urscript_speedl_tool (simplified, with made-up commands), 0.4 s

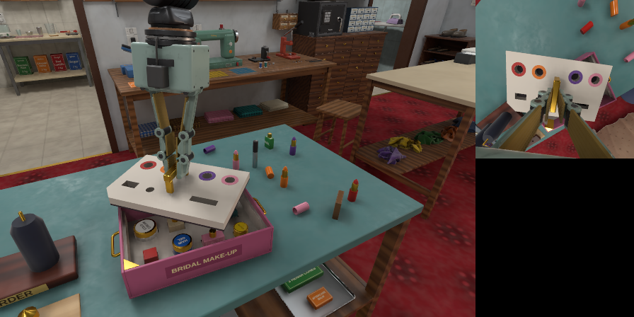R -131 314 509, -5 99 -14, 95 0 -30, 15. Camera 478, 0 50 86, 100 0 0

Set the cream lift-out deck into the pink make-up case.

speedl(in_tool([-0.046, 0.050, 0.005, -0.10, 0.00, -0.74]), a=5)
rq_move(243)
